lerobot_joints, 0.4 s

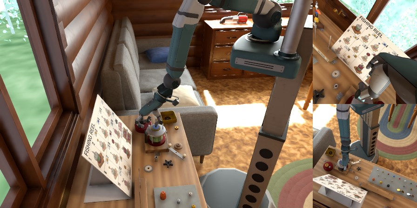R joints -51 66 103 -26 9, 390 434 181, -7 6 -100, 73 68 -1, 31, tips 15 16 107, 16 79 108, 6 44 74. Torso joints 939. Base. Camera -72 1126 839, 44 -72 -54, -86 -51 -1
{"j1.pos": -50.6, "j2.pos": 65.6, "j3.pos": 103.1, "j4.pos": -25.5, "j5.pos": 9.3, "grip.pos": 32, "thumb_x.pos": 15.4, "thumb_y.pos": 15.6, "thumb_z.pos": 107.2, "index_x.pos": 16.2, "index_y.pos": 78.6, "index_z.pos": 107.8, "middle_x.pos": 6.2, "middle_y.pos": 43.7, "middle_z.pos": 74.3, "t1.pos": 938.9, "forward.pos": 0.0, "left.pos": 0.0, "turn_left.pos": 0.0}

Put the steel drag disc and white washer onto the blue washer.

{"j1.pos": -56.6, "j2.pos": 76.6, "j3.pos": 88.4, "j4.pos": -22.0, "j5.pos": 9.6, "grip.pos": 32, "thumb_x.pos": 16.0, "thumb_y.pos": 15.2, "thumb_z.pos": 107.7, "index_x.pos": 16.2, "index_y.pos": 78.7, "index_z.pos": 107.3, "middle_x.pos": 6.0, "middle_y.pos": 43.6, "middle_z.pos": 73.8, "t1.pos": 938.8, "forward.pos": 0.0, "left.pos": 0.0, "turn_left.pos": 0.0}
